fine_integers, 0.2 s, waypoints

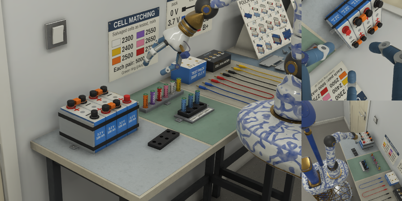R 459 252 265, 54 34 -77, 67 38 64, 69, tips 0 -42 147, 37 21 146, -37 21 146. Base. Camera -509 1455 853, 57 -70 -43, -77 -64 2
45875,25207,26468,13452,23309,8522,6920,0,-4245,14674,3702,2148,14630,-3677,2141,14645,0,0,0

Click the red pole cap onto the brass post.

done
